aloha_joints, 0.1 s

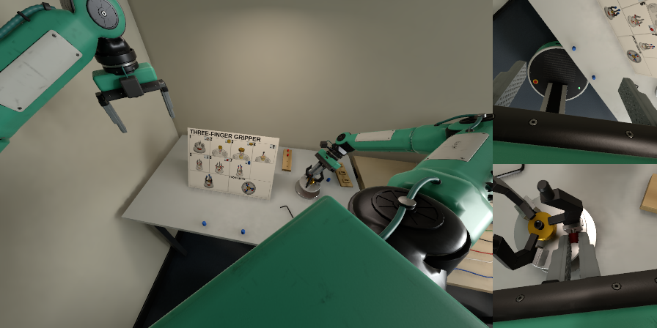R joints 71 94 -111 84 143 -61 69, 362 -610 74, 13 62 -78, 95 -30 -8, 10. L joints 95 6 -66 79 91 -115 75, 578 -51 469, 0 0 -100, 0 -100 0, 110. Torso joints 715. Base. Camera 120 -50 706, 56 -38 -73, -57 -82 0
[1.665, 0.096, -1.147, 1.378, 1.583, -2.013, 1.305, 1.00, 1.245, 1.648, -1.941, 1.465, 2.493, -1.063, 1.203, 0.09, 0.715, 0.000, 0.000, 0.000]

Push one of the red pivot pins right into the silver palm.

[1.665, 0.098, -1.147, 1.379, 1.584, -2.013, 1.304, 1.00, 1.243, 1.646, -1.942, 1.469, 2.491, -1.063, 1.202, 0.00, 0.715, 0.000, 0.000, 0.000]
